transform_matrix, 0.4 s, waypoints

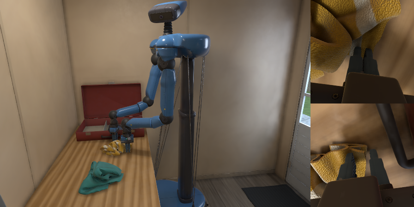R 467 -82 31, 1 0 -100, -28 -96 0, 26. L 358 80 15, -1 1 -100, -100 -1 1, 6. Base. Camera 298 1511 785, -11 -96 -27, -99 12 -2
right matrix: 0.959 -0.282 0.006 0.467 -0.282 -0.959 -0.002 -0.082 0.006 0.000 -1.000 0.031; gripper: 0.026
left matrix: 0.005 -1.000 -0.006 0.358 -1.000 -0.005 0.005 0.080 -0.005 0.006 -1.000 0.015; gripper: 0.006
base: 0.000 0.000 0.000

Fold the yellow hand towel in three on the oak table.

right matrix: 0.959 -0.282 0.006 0.467 -0.282 -0.959 -0.002 -0.083 0.006 0.000 -1.000 0.027; gripper: 0.000
left matrix: 0.005 -1.000 -0.012 0.357 -1.000 -0.005 0.008 0.081 -0.008 0.012 -1.000 0.011; gripper: 0.007
